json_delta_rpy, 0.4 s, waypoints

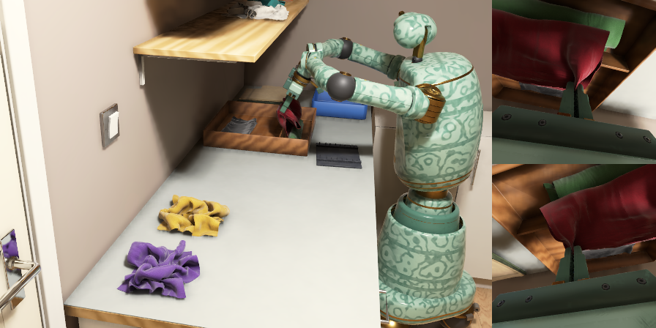R 606 -88 142, 44 -2 -90, 3 100 -1, 3. L 608 78 139, 43 -2 -90, 2 100 -1, 4. Base. Camera 417 2033 740, 15 -91 -39, -98 -18 3

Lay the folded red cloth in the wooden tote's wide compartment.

{"right": {"position": {"x": 76.2, "y": -4.7, "z": -68.5}, "rotation": {"roll": -0.3, "pitch": 2.6, "yaw": 0.0}, "grip": 0.04}, "left": {"position": {"x": 76.7, "y": -3.0, "z": -67.6}, "rotation": {"roll": 0.3, "pitch": 2.1, "yaw": -0.2}, "grip": 0.04}, "base": {"forward": 0.0, "left": -0.1, "turn_left": 0.0}}
